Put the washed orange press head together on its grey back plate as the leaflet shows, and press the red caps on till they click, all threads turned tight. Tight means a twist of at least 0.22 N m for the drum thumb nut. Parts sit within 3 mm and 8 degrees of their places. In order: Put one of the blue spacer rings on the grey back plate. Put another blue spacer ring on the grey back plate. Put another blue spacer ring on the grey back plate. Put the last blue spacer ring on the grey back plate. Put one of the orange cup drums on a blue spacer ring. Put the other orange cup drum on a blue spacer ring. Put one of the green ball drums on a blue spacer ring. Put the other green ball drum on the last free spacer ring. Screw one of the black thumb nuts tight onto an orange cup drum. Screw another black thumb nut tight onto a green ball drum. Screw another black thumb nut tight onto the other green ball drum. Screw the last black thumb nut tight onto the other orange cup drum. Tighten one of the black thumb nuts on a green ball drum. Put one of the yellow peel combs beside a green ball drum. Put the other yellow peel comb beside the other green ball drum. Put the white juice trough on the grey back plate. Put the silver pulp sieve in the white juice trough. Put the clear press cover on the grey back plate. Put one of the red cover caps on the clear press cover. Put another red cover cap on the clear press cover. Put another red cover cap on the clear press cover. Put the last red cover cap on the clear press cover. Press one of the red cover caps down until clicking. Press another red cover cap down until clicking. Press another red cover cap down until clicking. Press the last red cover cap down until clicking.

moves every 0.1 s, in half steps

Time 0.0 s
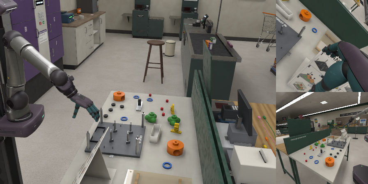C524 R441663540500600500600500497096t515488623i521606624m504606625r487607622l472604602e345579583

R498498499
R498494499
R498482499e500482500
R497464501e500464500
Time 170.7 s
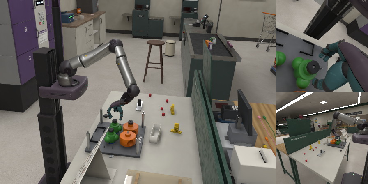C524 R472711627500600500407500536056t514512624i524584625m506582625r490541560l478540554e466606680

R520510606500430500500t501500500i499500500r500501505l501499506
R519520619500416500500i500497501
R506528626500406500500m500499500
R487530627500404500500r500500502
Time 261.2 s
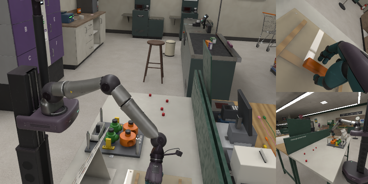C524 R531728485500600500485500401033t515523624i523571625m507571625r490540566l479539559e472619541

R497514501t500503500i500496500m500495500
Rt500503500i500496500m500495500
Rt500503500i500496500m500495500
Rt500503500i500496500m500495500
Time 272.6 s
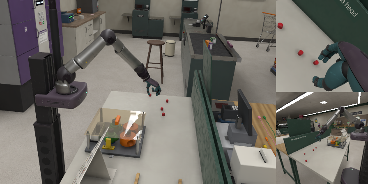C524 R535699700500600500600500505044t515517624i523576625m507576626r490540566l479539560e456587656

B492569500
B491568500
B492567501
B492564501
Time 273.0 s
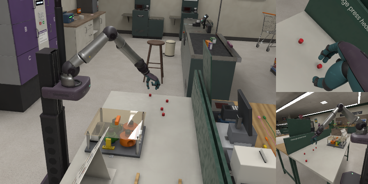C524 R535699732500600500600500505044t515517624i523576625m507576626r490540566l479539560e457587684

B492561501
B493558500
B494554500
B494549500
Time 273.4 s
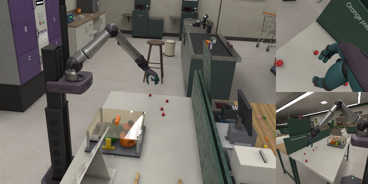C524 R535699754500600500600500505044t515517624i523576625m507576626r490540566l479539560e457587709

B494543501
B495538500
B496532500
B497525500
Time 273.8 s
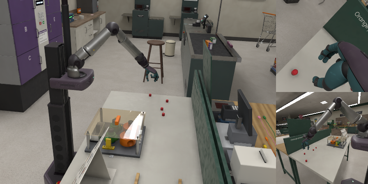C524 R535699772500600500600500505044t515517624i523576625m507576626r490540566l479539560e456587726

B498518501
B499512500
hold
hold
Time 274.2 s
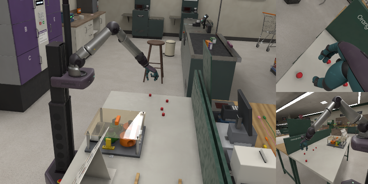C524 R535699776500600500600500505044t515517624i523576625m507576626r490540566l479539560e457587731

hold
hold
hold
R497496501
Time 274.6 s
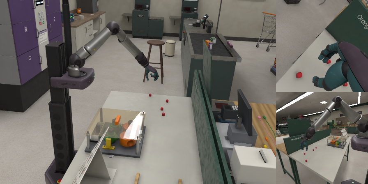C524 R535699776500600500600500505044t515517624i523576625m507576626r490540566l479539560e457587731

R497500501
R496524500
R496556502
R495588504
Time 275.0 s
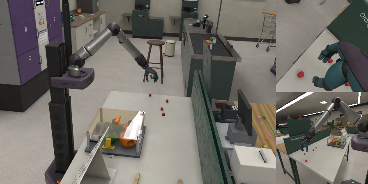C524 R535705776500600500600500505044t515517624i523576625m507576626r490540566l479539560e458589733

R497604505
R495604504e521564565
R495596501
R495578501
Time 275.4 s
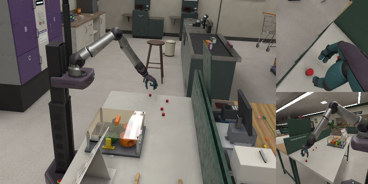C524 R535722777500600500600500505044t515517624i523576625m507576626r490540566l479539560e462599743

R496560500
R497536498
hold
hold
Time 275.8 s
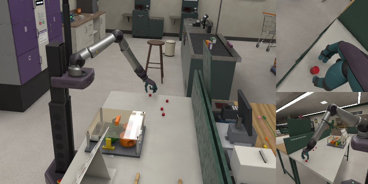C524 R535729778500600500600500505044t515517624i523576625m507576626r490540566l479539560e463605747

hold
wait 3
R499496497
hold
hold
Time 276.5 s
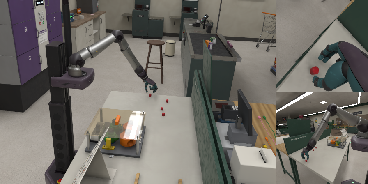C524 R535729777500600500600500505044t515517624i523576625m507576626r490540566l479539560e463605747

hold
R497512498500498500500t500505500i500496500m499494500
R497526498
R497536498t500505500i500496500
R497534498t500504500i500496500m500494500
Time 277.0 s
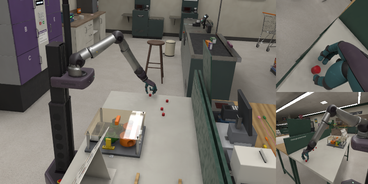C524 R535732777500600500600500506034t515522624i523572625m506571625r490540566l479539560e464607748

R497522498t500504500i500496500m500495500
R497512498t500504500i500496500m500495500
Rt500504500i500496500m500494500
Rt500504500i500496500m500495500
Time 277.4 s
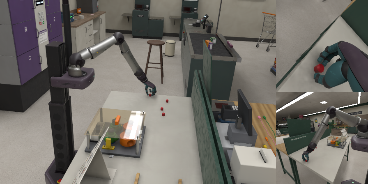C524 R535735777500600500600500506024t516526624i523568625m506564626r490540566l479539560e464610749

Rt499504500i500496500m500494500
Rt499505500i500496500m500494500
Rt499500500i500496500m500499499
Ri500496500
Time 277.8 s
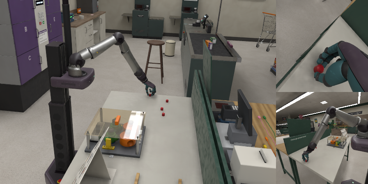C524 R535735777500600500600500506018t515528625i523563625m506560626r490540566l479539560e464610749

Ri500496500
Ri500496500
R498490496i500495500
R498476496t501506499i500499500m500499500
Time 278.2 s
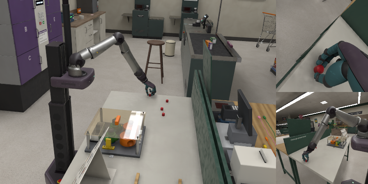C524 R535735777500600500600500506018t515527625i524559626m506561625r490540566l479539560e464609749

R497458485t501513497i499497499m500496499r500501498l500501498
R494442467500502500500t502518495i499495497m500494497r500500497l501500497e483452481
R489438438500504500500t501513496m500494497l501500497
R486436411500506500500t501512497i499492497m500493497r500500497l501500497
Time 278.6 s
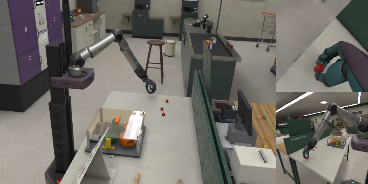C524 R534728774500600500600500505014t515531624i524560625m506561625r490540564l479539557e462602746

R485444390500508500500r500500497
R483450377500510500500r500500497l500500498
R482458370500510500500i498494498r500500497l500500498
R482462367500510500500
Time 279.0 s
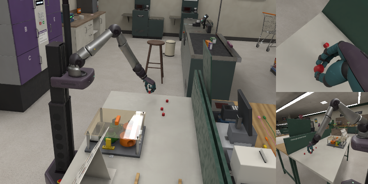C524 R532718754500600500600500500014t515530624i524559625m506560625r491540560l479539554e459592736

R480466366500510500500r500501497l500501498
R480468366500510500500
R480470366500510500500
R482472367500510500500r499501499l500501499
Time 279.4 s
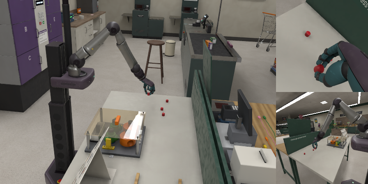C524 R529713731500600500600500494015t515530624i523559625m506560625r491541557l479540552e457585718

R483472366500512500500
R483472366500512500500
R481472365500512500500r500501499l500501499
R482472367500510500500
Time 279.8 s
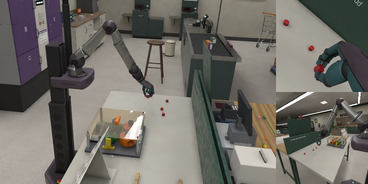C524 R526708709500600500599500487015t515530624i523559625m506560625r490542557l478541551e453581703

R482472367500510500500
R483472366500510500500
R482474367500510500500
R483474366500510500500
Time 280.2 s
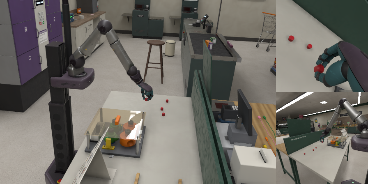C524 R523704686500600500598500481015t515530624i523559625m506560625r490542556l478542551e447578690

R483474366500512500500
R483474366500512500500
R482476367500510500500
R481476369500510500500
